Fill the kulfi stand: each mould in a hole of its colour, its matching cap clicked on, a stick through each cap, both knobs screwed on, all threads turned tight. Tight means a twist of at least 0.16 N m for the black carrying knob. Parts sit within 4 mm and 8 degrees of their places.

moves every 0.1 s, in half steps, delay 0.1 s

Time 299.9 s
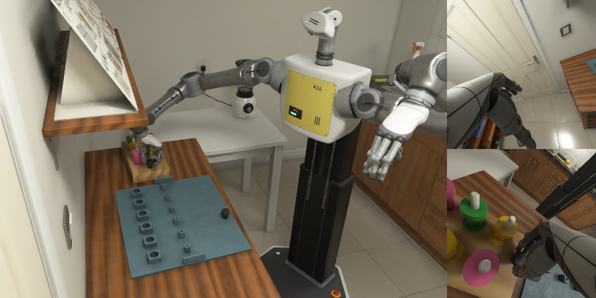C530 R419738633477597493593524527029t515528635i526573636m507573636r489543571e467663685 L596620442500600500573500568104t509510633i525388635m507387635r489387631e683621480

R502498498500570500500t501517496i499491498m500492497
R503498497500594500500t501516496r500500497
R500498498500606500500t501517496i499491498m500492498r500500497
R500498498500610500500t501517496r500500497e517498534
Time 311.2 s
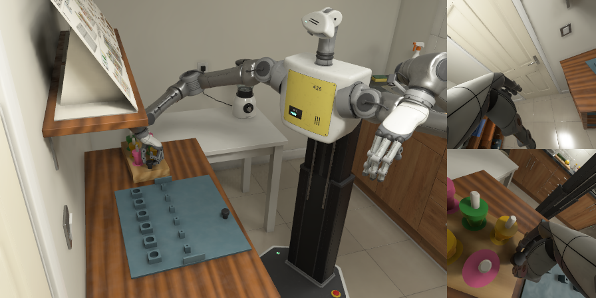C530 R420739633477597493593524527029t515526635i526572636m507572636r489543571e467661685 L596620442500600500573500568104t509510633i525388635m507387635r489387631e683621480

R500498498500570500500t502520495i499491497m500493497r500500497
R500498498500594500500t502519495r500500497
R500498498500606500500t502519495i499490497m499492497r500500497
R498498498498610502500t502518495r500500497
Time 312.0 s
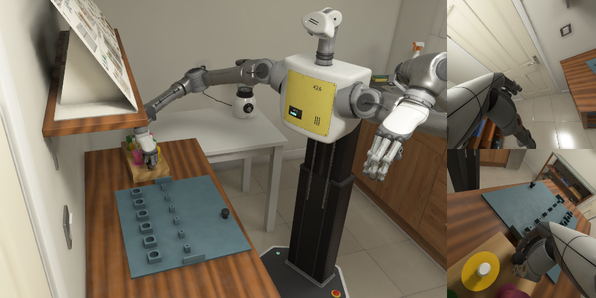C530 R419739633488597522550525417026t515528634i526571635m506571635r489544564e472661696 L596620442500600500573500568104t509510633i525388635m507387635r489387631e683621480

R497500503498610502500t502518495
R497498503500610502500t502518495r500501498
R499498504500610502500t502518495m500492497
R499500506500608502500t501517495r500502499
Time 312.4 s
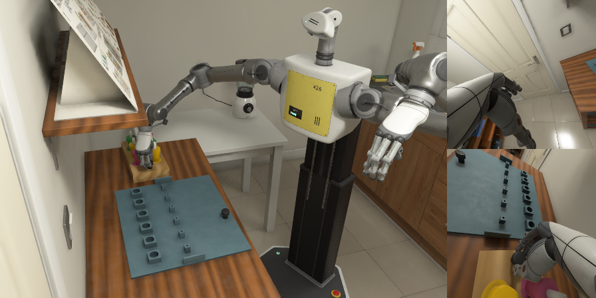C530 R419739633508597524473525407026t515529634i527571635m506571635r489545561e478659705 L596620442500600500573500568104t509510633i525388635m507387635r489387631e683621480

R501500504500590502500t501517495
R503498505500566502500t501517495
R503498503502538502500t501517495
Rt501517495i497489497
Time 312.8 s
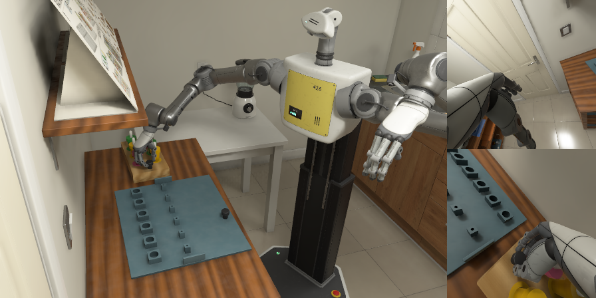C530 R419739633520597513421524444026t515529634i527571635m507572635r489547560e483664708 L596620442500600500573500568104t509510633i525388635m507387635r489387631e683621480

Rt501517495
Rt501517495
Rt501515497i499491498m500493498
Rt500506499i500496499m500497499
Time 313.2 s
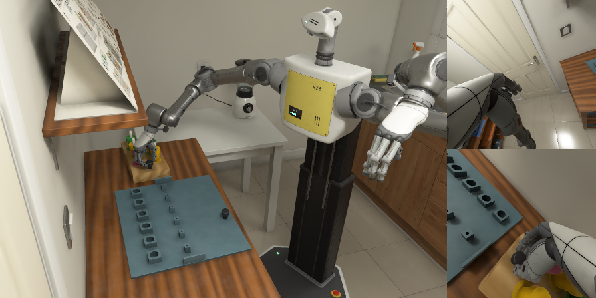C530 R419739633520597513417524449026t515529634i526571636m506571635r489547560e483665708 L595620442500600500573500568104t509510633i525388635m507387635r489387631e683621480

R503498503500498498500t500499500i501500500m500501500
R504498501500482498500i500501500
R504500501500460500500t500499500
R506500499500432500500t500499500i499501500m500501500
R506498499500406500500t500498500i499502500m500502500
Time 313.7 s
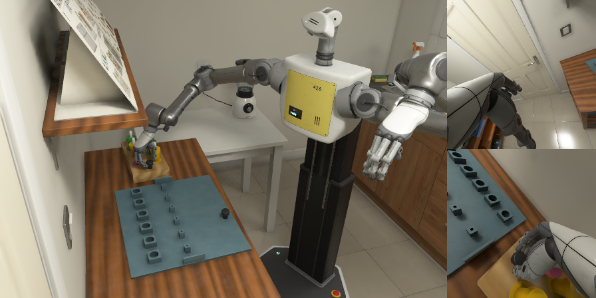C530 R419739633518597517430524433030t515527634i526574636m506573635r489547560e481661708 L596620442500600500573500568104t509510633i525388635m507387635r489387631e683621480

R506498499500394500500t500498500i499502500m500503500
R506496499500390500500e474496468
R508496500500390498500
R508498502500390498500
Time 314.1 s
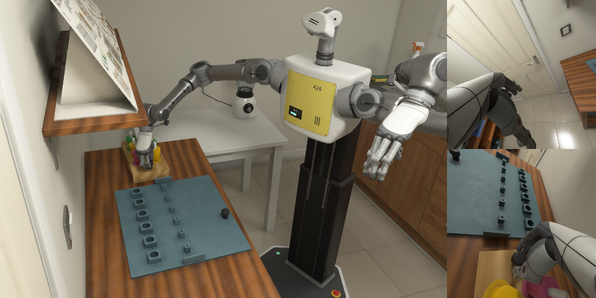C530 R419739633502597525489525404034t514525634i525576636m506576635r489547560e477657704 L596620442500600500573500568104t509510633i525388635m507387635r489387631e683621480

R505498503500390498500i501501500r500498505
R505496503500388498500
R505496503500390498500r500499506
R505498503502390498500m501500500r500499506
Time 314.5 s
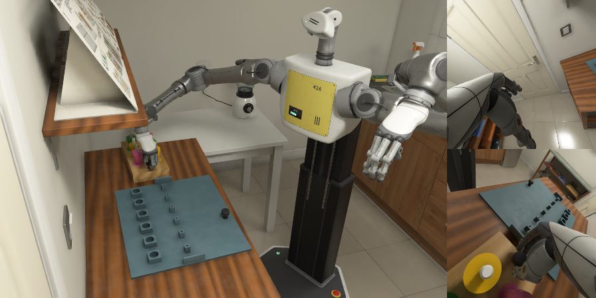C530 R419739633483597518563525427035t514525634i526576636m506576635r489545564e472660695 L595620442500600500573500568104t509510633i525388635m507387635r489387631e683621480

R503498505502390500500r500499505
R503496507502392500500t500501500i499497499m500499500r500499504
R503496507502410498500t501504500i499493499m500496500r500499502
R501498504502432498500t501505500i500494500m500495500
